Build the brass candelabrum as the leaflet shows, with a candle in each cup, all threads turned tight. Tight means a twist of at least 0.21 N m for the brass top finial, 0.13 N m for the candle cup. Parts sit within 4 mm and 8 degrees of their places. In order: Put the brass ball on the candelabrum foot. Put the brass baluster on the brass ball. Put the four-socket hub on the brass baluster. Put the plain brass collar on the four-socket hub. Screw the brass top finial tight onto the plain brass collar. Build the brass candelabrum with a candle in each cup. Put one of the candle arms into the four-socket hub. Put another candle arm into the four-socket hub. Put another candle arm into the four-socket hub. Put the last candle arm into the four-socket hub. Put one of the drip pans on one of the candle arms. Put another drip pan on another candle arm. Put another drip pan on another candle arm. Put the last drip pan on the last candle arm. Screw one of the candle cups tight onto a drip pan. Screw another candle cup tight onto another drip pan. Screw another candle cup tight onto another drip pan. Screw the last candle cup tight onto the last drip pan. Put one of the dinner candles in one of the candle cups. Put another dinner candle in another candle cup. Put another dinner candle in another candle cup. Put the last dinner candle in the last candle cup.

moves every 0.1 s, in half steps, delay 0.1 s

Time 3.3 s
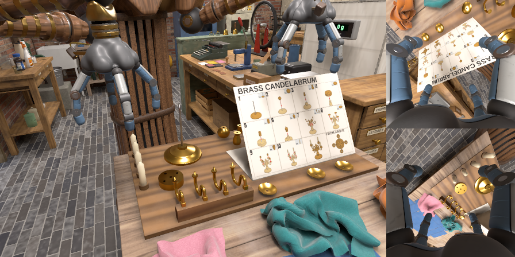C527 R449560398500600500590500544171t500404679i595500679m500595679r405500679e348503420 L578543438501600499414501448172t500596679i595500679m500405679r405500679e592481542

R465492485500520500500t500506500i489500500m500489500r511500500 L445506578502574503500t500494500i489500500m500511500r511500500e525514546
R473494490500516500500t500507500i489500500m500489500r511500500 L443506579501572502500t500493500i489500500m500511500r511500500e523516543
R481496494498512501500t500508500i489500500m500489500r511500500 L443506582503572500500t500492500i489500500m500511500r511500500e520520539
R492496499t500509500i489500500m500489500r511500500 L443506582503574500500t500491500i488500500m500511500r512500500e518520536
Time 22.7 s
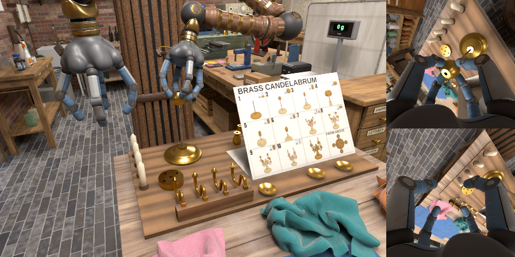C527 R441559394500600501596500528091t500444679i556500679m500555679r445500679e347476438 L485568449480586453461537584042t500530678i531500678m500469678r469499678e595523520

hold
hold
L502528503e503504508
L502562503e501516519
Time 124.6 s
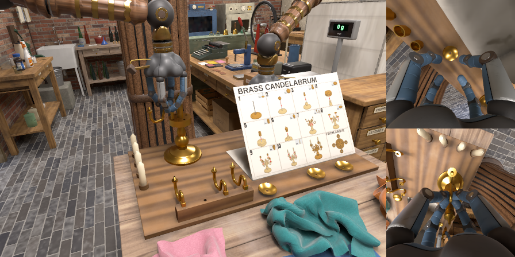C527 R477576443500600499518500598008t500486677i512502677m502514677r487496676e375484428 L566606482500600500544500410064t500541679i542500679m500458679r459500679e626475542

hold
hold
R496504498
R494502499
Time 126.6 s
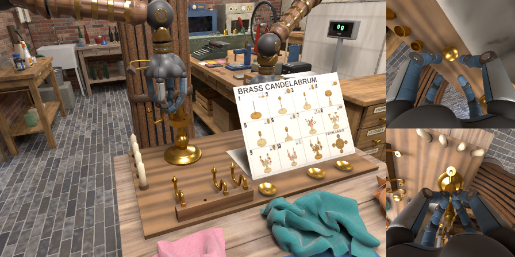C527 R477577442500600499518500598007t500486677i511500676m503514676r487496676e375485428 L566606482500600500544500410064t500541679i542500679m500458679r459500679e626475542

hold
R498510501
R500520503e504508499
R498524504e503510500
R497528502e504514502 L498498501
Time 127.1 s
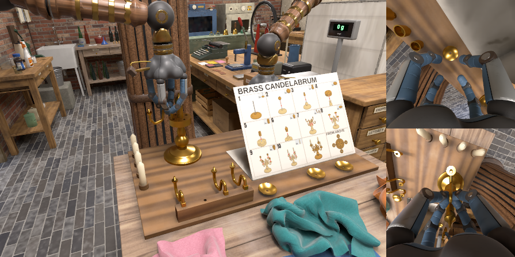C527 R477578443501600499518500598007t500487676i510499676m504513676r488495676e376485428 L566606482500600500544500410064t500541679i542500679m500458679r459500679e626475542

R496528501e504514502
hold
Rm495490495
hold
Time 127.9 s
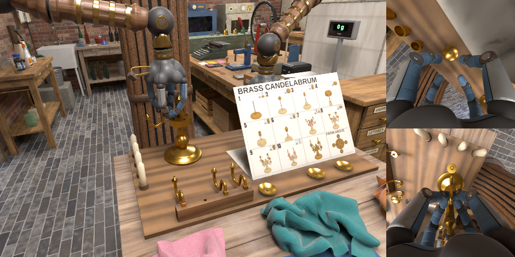C527 R477581442501600499518501598008t500486677i510499676m505514676r487495676e376487428 L566606482500600500544500410064t500541679i542500679m500458679r459500679e626475543

Rm496500500r499504500
Rt500497501i504501501m496501500r498504500
Rt500493501i509501501m497506500r494503500
Rt500491501i512500502m497509501r492503501
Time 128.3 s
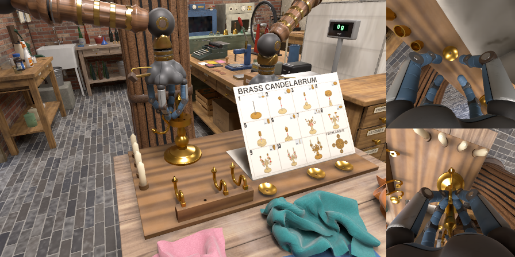C527 R477582442500600499518500598013t500484678i513500677m503517678r483497678e376487428 L566606482500600500544500410064t500541679i542500679m500458679r459500679e626475543

Rt500492501m498508501r492502501
R498498501i506500501
R498498501r498501500
hold
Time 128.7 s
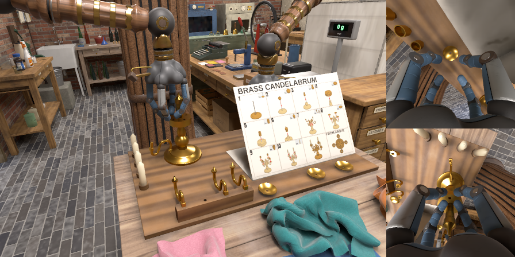C527 R477582443500600499518501598031t500474679i525500679m500525679r475500679e376487428 L566606482500600500544500410064t500541679i542500679m500458679r459500679e626475543

hold
hold
hold
hold
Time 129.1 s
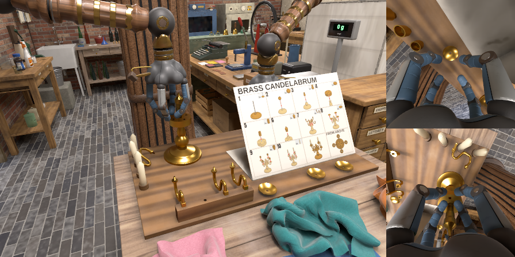C527 R477582443500600499518501598032t500474679i526500679m500526679r474500679e376487428 L566606482500600500544500410064t500541679i542500679m500458679r459500679e626475543

R498490501
R497464502
R496440498500502500500
R490430485500510500500
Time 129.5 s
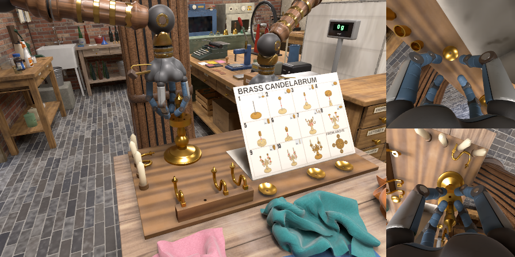C527 R477578443500600499518501598033t500474679i526500679m500526679r474500679e376485428 L566606482500600500544500410064t500541679i542500679m500458679r459500679e626475543

R484440467500524500500
R479480442499542498500e473492507
R478518420499558498500e474516511
R494536411499564498500e499534508
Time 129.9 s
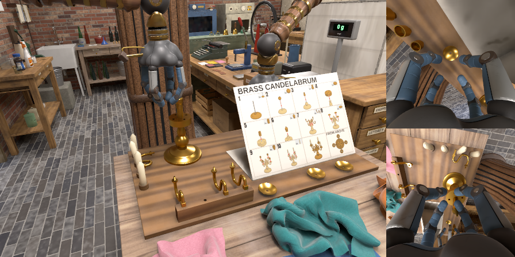C527 R474568435501600499536501593033t500474679i526500679m500526679r474500679e371480428 L566606482500600500544500410064t500541679i542500679m500458679r459500679e626475543

R517536412499566498500e523538501
R539534419499564498500e545538495
R551532423496562498500e559536493
R555532425496560498500e564534494
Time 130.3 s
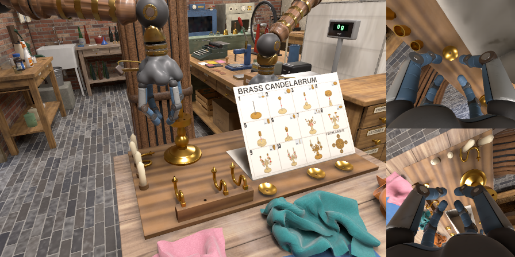C527 R477575416501600499576500565033t500474679i526500679m500526679r474500679e374487429 L566606482500600500544500410064t500541679i542500679m500458679r459500679e626475542

R556534427496560498500e570532495
R558534430496562498500e578532497
R563536436497562495500e583536500
R570538446497564495500e590534503
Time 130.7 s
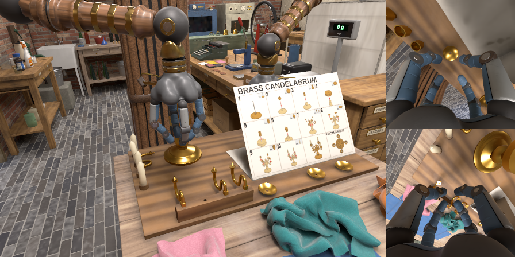C527 R490583399500600497597500524033t500474679i526500679m500526679r474500679e389494428 L566606482500600500544500410064t500541679i542500679m500458679r459500679e626475543

R576542459495566496500e598532507
R582542474495564496500e600532513
R577540488497556495500e592526516
R557528497495540496500
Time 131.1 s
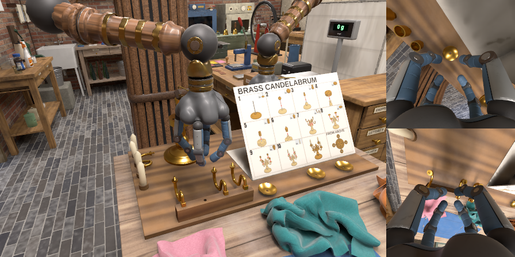C527 R506592389501600496597498475033t500474679i526500679m500526679r474500679e409501429 L566606482500600500544500410064t500541679i542500679m500458679r459500679e626475543

R533516501496524498500
R514506502498512497500
hold
hold
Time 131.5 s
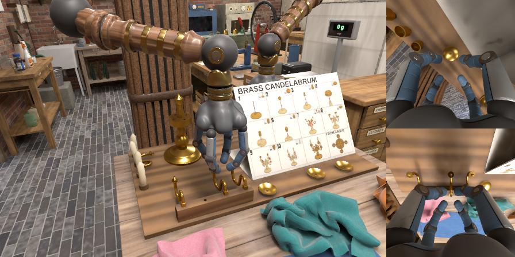C527 R515597388501600495589497455033t500474679i526500679m500526679r474500679e419504431 L566606482500600500544500410064t500541679i542500679m500458679r459500679e626475542

hold
hold
R503520490
R505540479500498500500
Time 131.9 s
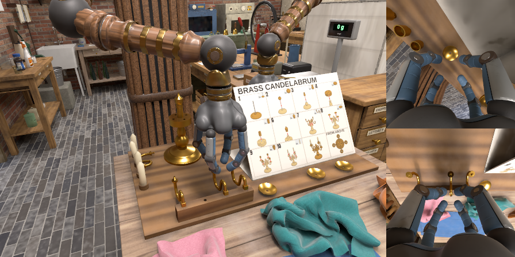C527 R515597388502600494589496455033t500474679i526500679m500526679r474500679e419504431 L566606482500600500544500410064t500541679i542500679m500458679r459500679e626475542

R505546482
R502542489
R499536496
R497526500
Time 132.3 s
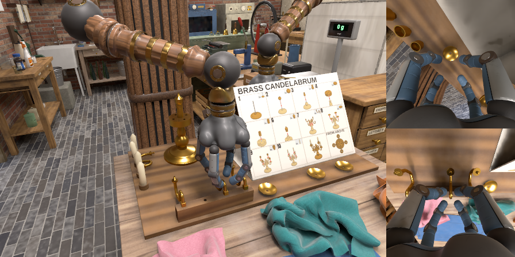C527 R517606384501600495590496456033t500474679i526500679m500526679r474500679e425507434 L566606482500600500544500410064t500541679i542500679m500458679r459500679e626475543

R497512502
R497502502
hold
hold
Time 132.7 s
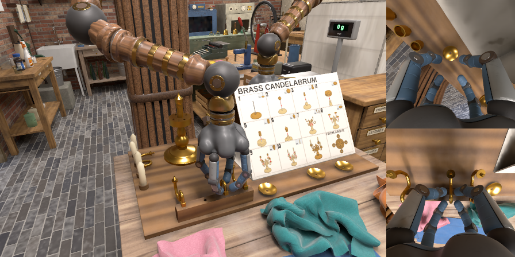C527 R516610384502600494590496456033t500474679i526500679m500526679r474500679e426509435 L566606482500600500544500410064t500541679i542500679m500458679r459500679e626475542

Rt500505500i495500500m500494500r505500500
hold
Rt500505500i494500500m500494500
Rt500505500i494500500m500493499r505500500
Rt500505500i494500500m500494500r505500500
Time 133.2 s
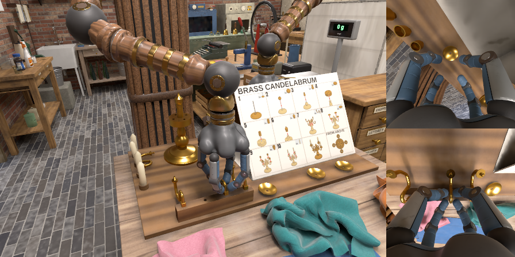C527 R516610384502600494590496456022t500479679i521500679m500521680r479500679e426509435 L566606482500600500544500410064t500541679i542500679m500458679r459500679e626475542

Rt500505500i494500500m500494500r505500500
Rt500500499i498500499m500499499r506500499
Rt500503498i495500497m499494497r504500498
Rt500507496i489499494m499489494r509500495
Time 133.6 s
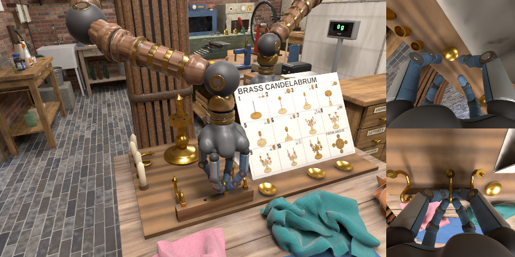C527 R516610384502600494590496456016t500481679i518501680m501518680r483500680e426509435 L566606482500600500544500410064t500541679i542500679m500458679r459500679e626475542

Rt500511494i484499491m499484491r514500491
Rt500511494i486498492m499484491r514500491
Rt500509495i490496494m498485491r513501492
Ri489498493
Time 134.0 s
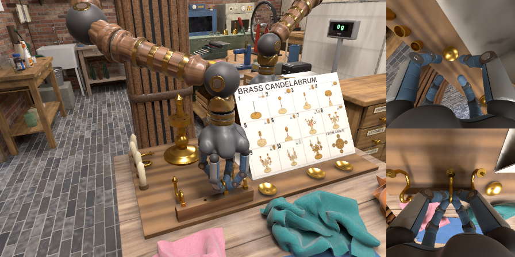C527 R517611383502600494590496456010t500485677i513502677m502515678r485498677e426509435 L566606482500600500544500410064t500541679i542500679m500458679r459500679e626475543

Rm498486492
hold
R497484507
R497464507500500500500e500480490
R497446507
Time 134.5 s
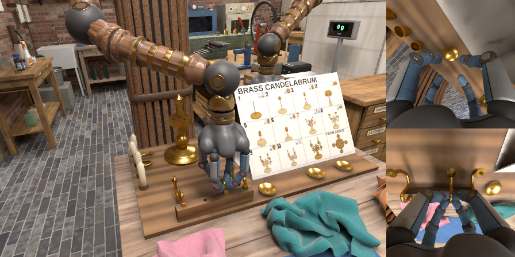C527 R517609383502600494590496456009t500486677i512502677m502515678r486498677e426509435 L566606482500600500544500410064t500541679i542500679m500458679r459500679e626475543

R495440506
R495440513502506499500
R493436525502516499500
R490430539503528500500e475478488
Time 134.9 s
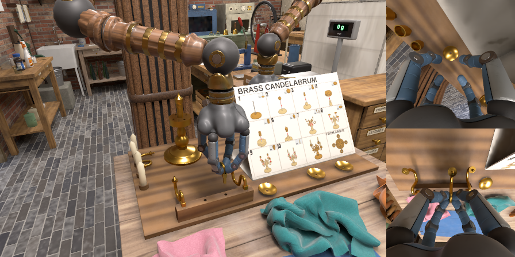C527 R516596386502600494588495453007t500486677i512502676m502514678r486496677e421504431 L566606482500600500544500410064t500541679i542500679m500458679r459500679e626475543

R487424555504536499500e472480488
R484422565504542499500e470488492
R485422569504544499500e475494496
R484430575504544499500e477500499
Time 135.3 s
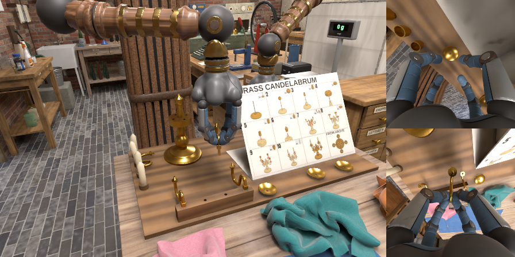C527 R514580398502600494571495430007t500486677i512502676m502514678r486496677e412501429 L566606482500600500544500410064t500541679i542500679m500458679r459500679e626475543

R482440583504546499500e480506502
R481456591504548499500e485516506
R480470597506548501500e485526510
R480486600507546500500e489536515
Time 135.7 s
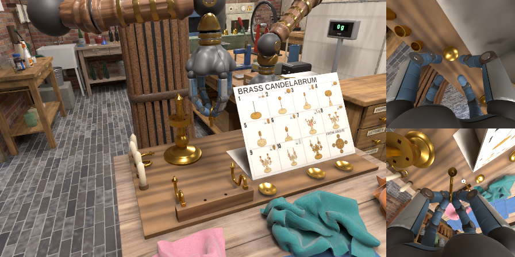C527 R510568416501600496543496410007t500486677i512502676m502514678r486496677e406502429 L566606482500600500544500410064t500541679i542500679m500458679r459500679e626475543

R480500600504546499500e492542520
R478508601503544500500e494546523
R479512603506542501500e494530516
R480514600506542501500e496514508
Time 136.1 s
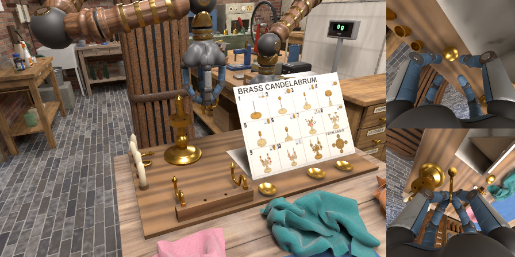C527 R506569438501600498510498401007t500486677i512502676m502514678r486496677e403511434 L566606482500600500544500410064t500541679i542500679m500458679r459500679e626475543

R479512595503540500500e498502501
R483510580503534500500e500496497
R487506555503524500500e503502500
R493504532503512500500e502508503
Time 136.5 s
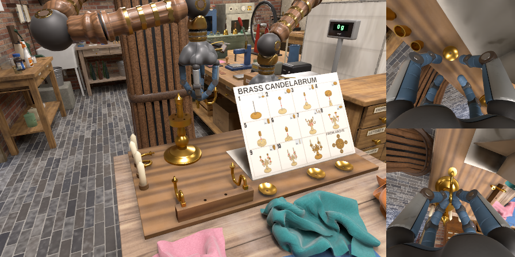C527 R503571456500600499482499402007t500486677i512502676m502514678r486496677e402512434 L566606482500600500544500410064t500541679i542500679m500458679r459500679e626475542

R495500513503504500500
hold
hold
hold
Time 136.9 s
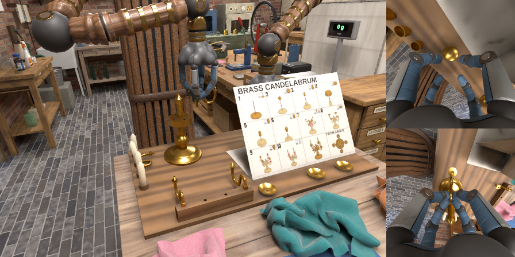C527 R502572459500600500479500402007t500486677i512502676m502514678r486496677e402514435 L566606482500600500544500410064t500541679i542500679m500458679r459500679e626475542

hold
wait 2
R478502489500496500500
R460504477502494499500
R454504473502494499500
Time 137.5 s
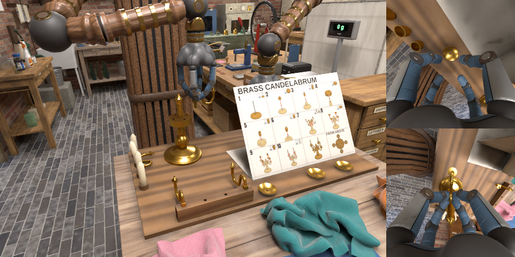C527 R500572457499600500481500402007t500486677i512502676m502514678r486496677e400513435 L566606482500600500544500410064t500541679i542500679m500458679r459500679e626475542

R458508478501494502500e460490499
R474512487
R488514494
R497512500
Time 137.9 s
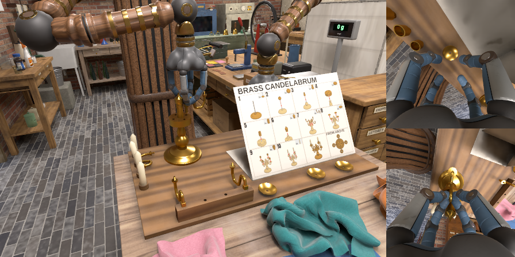C527 R493575453499600501484501401007t500486677i512502676m502514678r486496677e391513435 L566606482500600500544500410064t500541679i542500679m500458679r459500679e626475542

R498508501
R497506502
R496506501
hold
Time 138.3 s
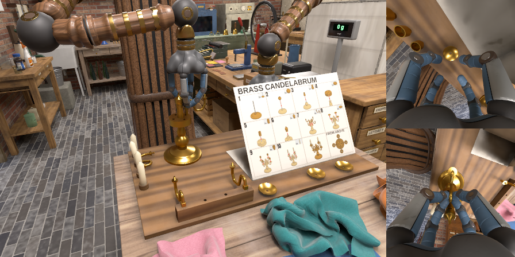C527 R493577453499600501484501401007t500487677i512501676m502513677r487496676e391514436 L566606482500600500544500410064t500541679i542500679m500458679r459500679e626475543

R497504502
hold
hold
R500504503
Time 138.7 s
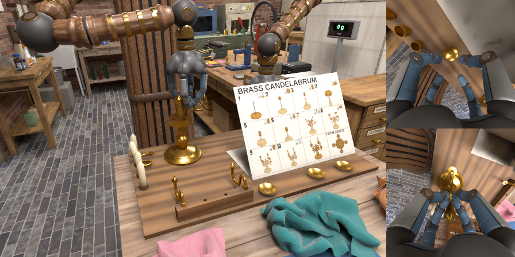C527 R493577453499600501484501401007t500487677i511501676m503513677r487496676e391514436 L566606482500600500544500410064t500541679i542500679m500458679r459500679e626475542

R501502504
R498502504
R495502503
R492502503
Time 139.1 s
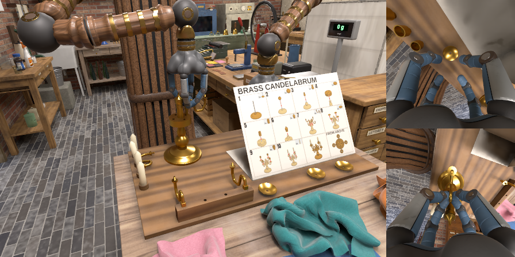C527 R493577453499600501484501401007t500487677i511501676m503513677r487496676e391514436 L566606482500600500544500410064t500541679i542500679m500458679r459500679e626475542

R491502501
R494502499
R496502498
hold
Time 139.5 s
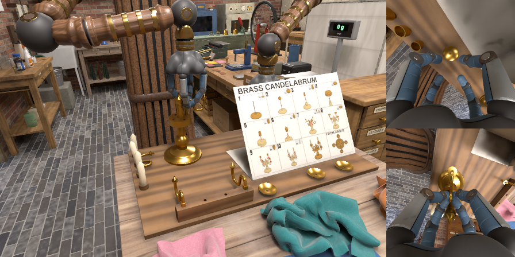C527 R492577453499600501484501401006t500487676i511500676m503513677r487496676e390514436 L566606482500600500544500410064t500541679i542500679m500458679r459500679e626475542

R500502500
R501502502
R502502503
R502502506
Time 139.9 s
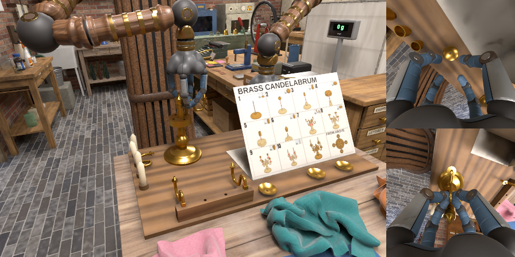C527 R493577453499600501484501401006t500487676i511500676m503513677r487496676e391514436 L566606482500600500544500410064t500541679i542500679m500458679r459500679e626475542

hold
R495502503
R494502502
hold
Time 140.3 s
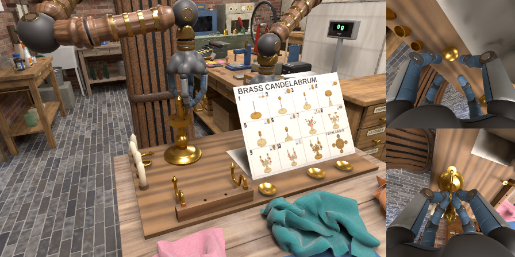C527 R493577453499600501484501401006t500487676i511500676m503513677r487496676e391514436 L566606482500600500544500410064t500541679i542500679m500458679r459500679e626475542

hold
R500502503
R502502506
R500502507
R495500506
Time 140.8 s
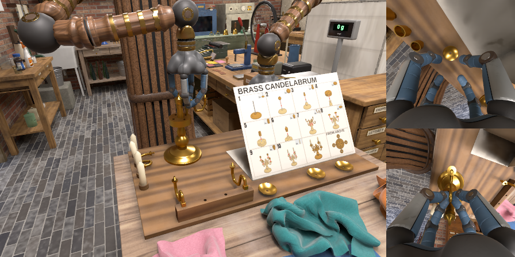C527 R493577453499600501484501401006t500487677i511500676m503513677r487496676e391514436 L566606482500600500544500410064t500541679i542500679m500458679r459500679e626475542

R492500506
R492500503
R492500499
R493500497
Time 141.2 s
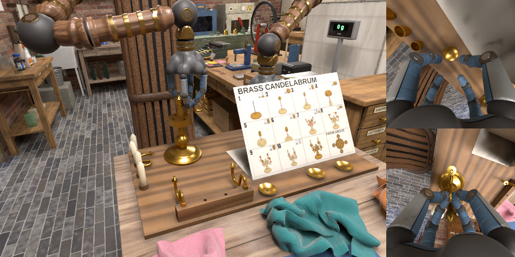C527 R492577453499600501484501401006t500487676i511500676m503513677r487496676e391514436 L566606482500600500544500410064t500541679i542500679m500458679r459500679e626475542

R495498496
R497498495
R499498496
R502498499
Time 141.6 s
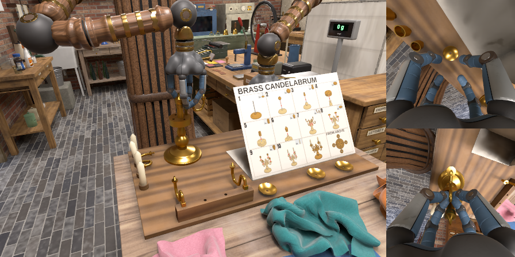C527 R492578452499600501484501401006t500487676i511500676m503513677r487496676e390514437 L566606482500600500544500410064t500541679i542500679m500458679r459500679e626475543

R503498500
R504498502
R505498504
R503498505e505494497
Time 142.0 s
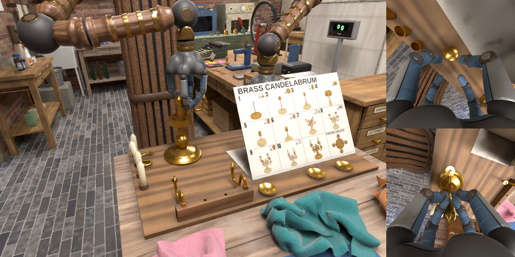C527 R493577452499600501484501401006t500487676i511500676m503513677r487496676e391514436 L566606482500600500544500410064t500541679i542500679m500458679r459500679e626475542

R500498507
hold
R495498503
R493498500
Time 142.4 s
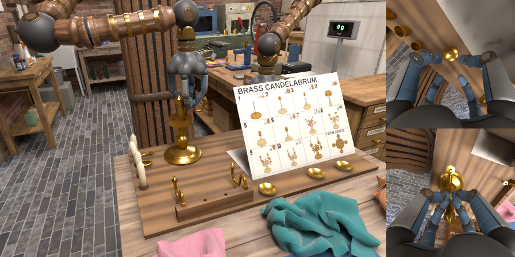C527 R493577453498600501484501401006t500487677i511500676m503513677r486496676e392514436 L566606482500600500544500410064t500541679i542500679m500458679r459500679e626475542

hold
hold
hold
R497508502
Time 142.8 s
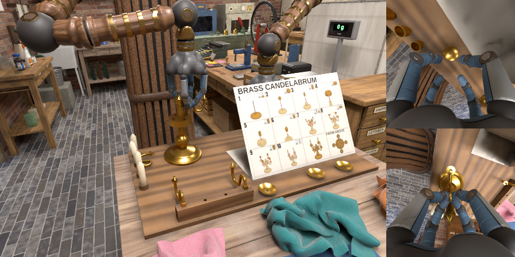C527 R493577453499600501484501401006t500487676i511500676m503513677r487496676e391514436 L566606482500600500544500410064t500541679i542500679m500458679r459500679e626475542

R497518502
R498520501
R498516501
hold
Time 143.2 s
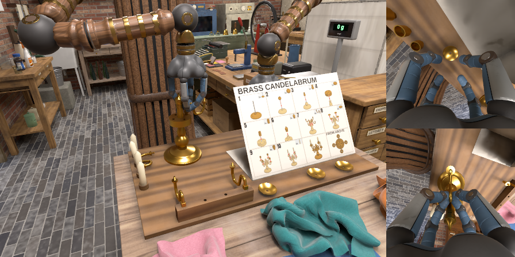C527 R493581453499600501484501401006t500487676i511500676m503513677r487496676e390515437 L566606482500600500544500410064t500541679i542500679m500458679r459500679e626475542

R497504502
hold
hold
R498500501
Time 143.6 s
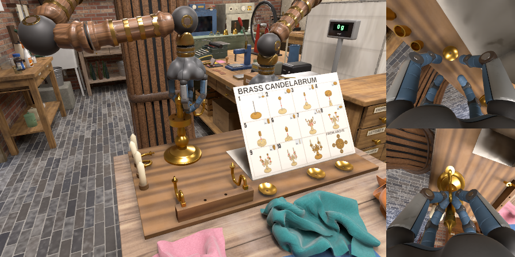C527 R492582453499600501484501401006t500487676i511500676m503513677r487496676e390516437 L566606482500600500544500410064t500541679i542500679m500458679r459500679e626475542

Rt500502499i495500497m497493496r506504497
Rt500495501i505500501m497503500r497504501
Rt500490502i511500502m497509501r491504502
Rt500490502i511500503m497510502r490504503
Rt500492502i509500502m498510502r490503502
Rt500497501m499505501r493502502
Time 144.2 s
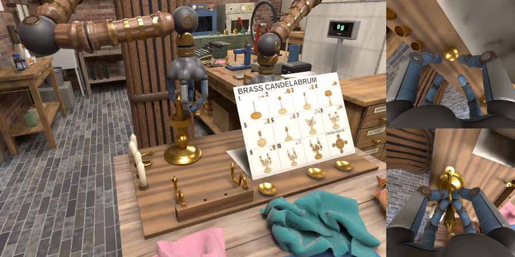C527 R493582453499600501484501401021t500479678i519500678m500519678r480499678e390516437 L566606482500600500544500410064t500541679i542500679m500458679r459500679e626475542

Rm500501500r498500500
Rt500501500r501500500
hold
R497492502
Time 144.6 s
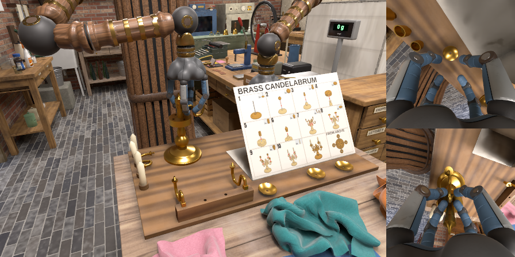C527 R493582453499600501484501401028t500476679i524500679m500524679r475500679e390516438 L566606482500600500544500410064t500541679i542500679m500458679r459500679e626475542

R497462502
R498430501e508468480
R497406500e510456473
R498394497e513454474
